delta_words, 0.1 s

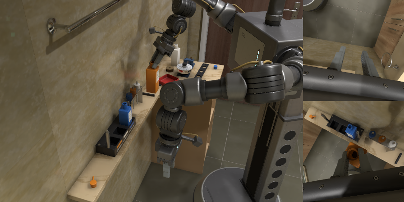R 9 609 1237, -49 85 -19, -36 0 93, 23. L 59 732 700, 0 100 0, -37 0 -93, 38. Base. Camera 1743, 0 55 84, 100 0 0

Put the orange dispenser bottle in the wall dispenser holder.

R left 9 down 10 near 20 close 10 L right 0 B500500500
